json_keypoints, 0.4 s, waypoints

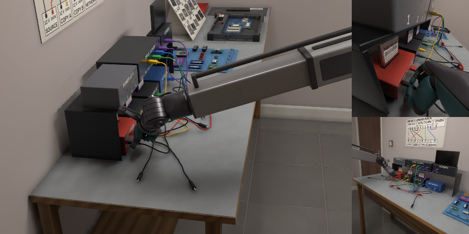R 851 259 25, 45 14 -88, 21 -98 -5, 0, tips 17 36 104, 19 58 104, 7 32 70, -8 29 64, -17 31 55. Base. Camera 180 1363 777, 38 -80 -46, -91 -41 -4
{"arm": {"points": [796.7, 242.3, 130.8, 849.0, 268.7, 25.6, 853.1, 249.1, 24.7], "thumb": [16.8, 35.9, 104.3], "index": [19.1, 58.3, 104.1], "middle": [6.8, 32.4, 70.3], "ring": [-7.7, 28.7, 63.8], "little": [-17.0, 31.2, 55.3]}, "base": [0.0, 0.0, 0.000]}

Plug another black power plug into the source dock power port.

{"arm": {"points": [796.3, 242.6, 130.5, 848.2, 271.2, 25.5, 853.3, 247.2, 24.3], "thumb": [16.8, 29.7, 104.4], "index": [17.4, 65.5, 105.4], "middle": [6.4, 34.5, 80.7], "ring": [-8.5, 30.3, 73.2], "little": [-17.3, 31.6, 65.3]}}
